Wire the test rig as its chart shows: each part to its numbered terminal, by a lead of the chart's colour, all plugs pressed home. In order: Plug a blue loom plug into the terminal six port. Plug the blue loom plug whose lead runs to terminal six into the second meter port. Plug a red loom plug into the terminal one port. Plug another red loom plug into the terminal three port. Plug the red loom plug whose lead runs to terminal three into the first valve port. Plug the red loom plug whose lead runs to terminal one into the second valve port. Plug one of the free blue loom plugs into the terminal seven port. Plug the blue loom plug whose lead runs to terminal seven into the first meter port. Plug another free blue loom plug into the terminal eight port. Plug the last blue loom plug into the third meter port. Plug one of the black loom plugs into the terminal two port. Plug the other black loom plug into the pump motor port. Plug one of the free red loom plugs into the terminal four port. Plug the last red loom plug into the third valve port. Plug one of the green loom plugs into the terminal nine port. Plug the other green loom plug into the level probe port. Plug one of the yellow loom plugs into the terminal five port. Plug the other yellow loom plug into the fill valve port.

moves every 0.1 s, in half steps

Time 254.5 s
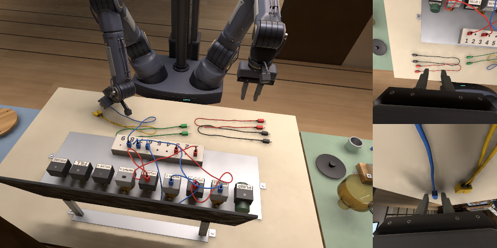C549 R409694451443571542441500419031e434581457 L555637400500600500401500514031e567570478

hold
R500498503
hold
hold
hold
hold
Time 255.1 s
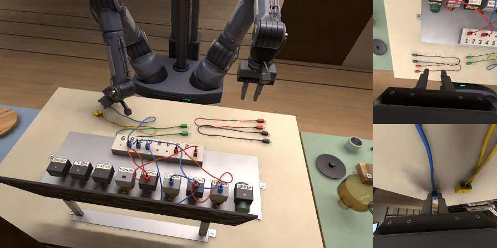C549 R409694451443571542441500419013e434581458 L555637400500600500401500514031e567570478

R500488500497500497500
R502472496493502493500
R507448488489504486500
R513428479485506481500
R525406468480508475500
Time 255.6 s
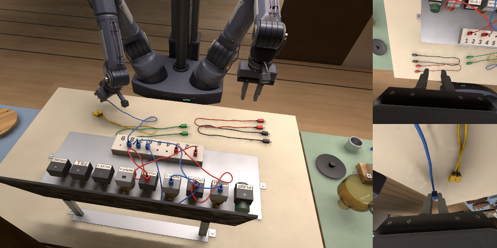C549 R411682447453581536438500421013e428575471 L555637401500600500401500514031e567570478

R535394459477510472500
R545386449475510471500
R554382441475510471500
R557384441477510472500
R559382440475510471500
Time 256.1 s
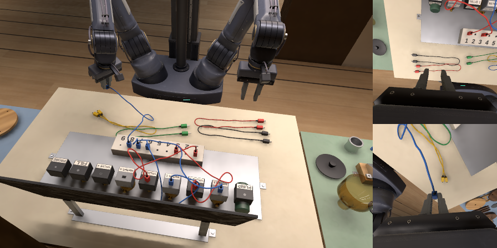C549 R422656435476595522432500426013e421570493 L555637401500600500401500514031e567570478

R557382441474510472500
R557384441473512474500
R559384440473512474500
R560380438473510474500
R559384440471510475500
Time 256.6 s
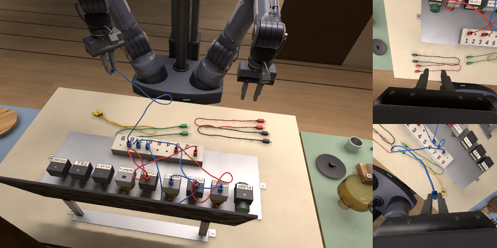C549 R439622418503600497425500434013e420570496 L555637400500600500401500514031e567570478

R559384440471510475500
R560384438470510476500
R560384438470510476500
R560384438470510476500
R559386437470512476500
